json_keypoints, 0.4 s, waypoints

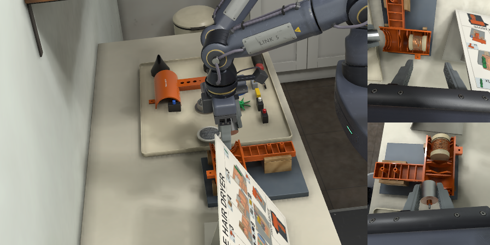R 488 55 883, -8 55 -83, 99 15 0, 31. L 519 208 967, 0 0 -100, 0 100 0, 60. Base. Camera 617 1322 1810, -1 -81 -58, -99 7 -9
{"right": {"points": [497.7, -11.5, 982.4, 462.5, 50.8, 882.7, 512.9, 58.4, 882.7]}, "left": {"points": [519.3, 208.0, 1087.4, 519.4, 247.6, 967.3, 519.5, 167.6, 967.5]}, "base": [0.0, 0.0, 0.000]}

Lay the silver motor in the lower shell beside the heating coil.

{"right": {"points": [506.7, 13.9, 967.8, 480.5, 108.8, 895.3, 527.1, 110.3, 895.4]}}
